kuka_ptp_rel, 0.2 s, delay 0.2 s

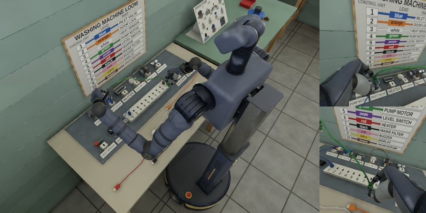R joints 7 13 -31 127 17 -81 43, 419 -7 155, -8 46 -89, 99 11 -3, 5, tips 15 33 124, 16 61 125, 7 45 63, -10 43 56, -22 42 51. L joints 9 29 28 105 65 -78 13, 526 369 247, 23 -64 -74, -97 -18 -14, 5, tips 15 -33 124, 16 -61 126, 7 -45 63, -10 -43 56, -22 -42 51. Torso joints 782. Base. Camera -220 668 1194, 42 -40 -81, -66 -75 3

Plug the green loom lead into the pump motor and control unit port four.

R: PTP_REL {A1 5.59, A2 0.03, A3 -7.46, A4 -6.88, A5 -0.18, A6 6.92, A7 7.66}
R: GRIP(0.0)
R: SET_thumb({thumb_x 0.0, thumb_y 3.7, thumb_z -1.0})
R: SET_index({index_x 0.2, index_y -3.5, index_z -1.5})
L: PTP_REL {A1 3.64, A2 1.60, A3 -1.33, A4 -10.23, A5 1.01, A6 0.95, A7 -5.43}
L: GRIP(0.0)
L: SET_index({index_x 0.3, index_y 1.1, index_z -0.5})
SET_torso({t1 -0.8})
